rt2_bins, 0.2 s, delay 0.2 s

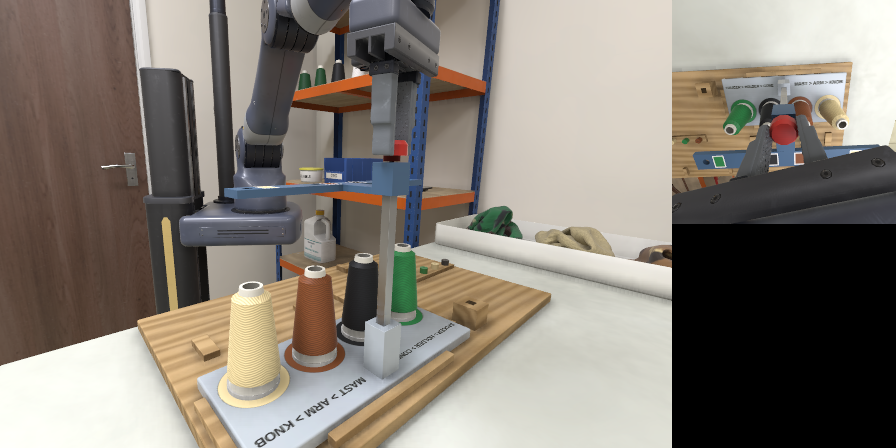R 253 -598 297, 0 0 -100, -68 -74 0, 31. Base. Camera 150 -935 284, 13 97 -21, 99 -13 2

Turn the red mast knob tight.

0 129 128 128 127 128 44 195 128 128 128
